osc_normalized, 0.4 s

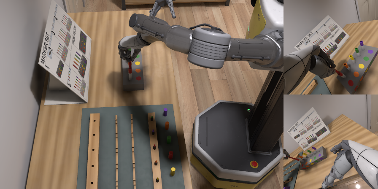R 526 -187 139, -2 90 -43, 91 -16 -38, 104, tips 9 -10 133, 25 112 135, 6 113 135, -11 113 131. L 633 157 180, 3 -1 -100, -98 20 -3, 0, tips 17 -42 134, 26 -58 136, 6 -54 135, -11 -44 66. Base. Camera 460 1104 1145, 8 -62 -78, -99 -13 0

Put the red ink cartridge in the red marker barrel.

[0.000, 0.000, 0.000, 0.000, 0.000, 0.000, -1.00, 0.000, 0.000, 0.000, 0.000, 0.000, 0.000, 0.000, 0.000, 0.000, 0.000, 0.000, 0.000, 0.000, 0.001, -0.231, 0.000, 0.000, 0.000, 1.00, 0.001, 0.010, -0.001, 0.003, -0.019, 0.006, 0.000, -0.012, 0.001, 0.000, 0.000, 0.000, 0.000, 0.000, 0.000]
